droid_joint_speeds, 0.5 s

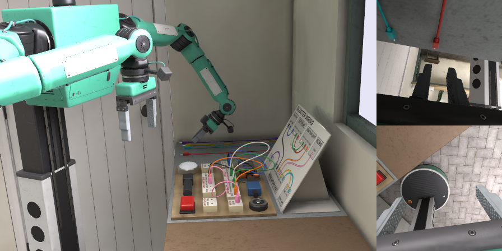R joints 77 57 -73 126 -92 99 -112, 457 -242 376, 0 0 -100, 1 -100 0, 110. L joints 51 81 -107 81 113 -78 15, 204 591 68, -65 -34 -68, 46 -89 1, 24. Torso joints 878. Base. Camera 1026 -1109 671, -43 86 -27, 90 43 -5

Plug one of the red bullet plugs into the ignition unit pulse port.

[0.00, 0.00, 0.00, 0.00, 0.00, 0.00, 0.00, 0.00, -0.04, -0.10, -0.10, -0.14, 0.10, 0.04, -0.10, 0.78, 0.000, 0.000, 0.000, 0.000]
